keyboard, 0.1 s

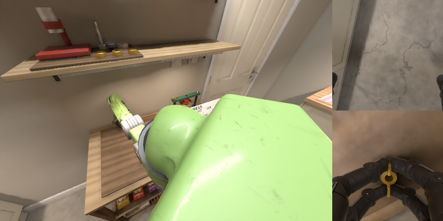R -343 685 599, 0 100 1, -99 0 15, 0, tips 19 -4 146, 18 9 146, -18 8 146, -18 -6 146. L -542 606 -468, -27 96 3, 74 19 65, 126, tips 18 74 147, 18 -74 147, -18 -74 147, -18 74 147. Base. Head -71 41. Camera 1562, 0 66 75, 100 0 0

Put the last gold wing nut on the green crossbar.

-
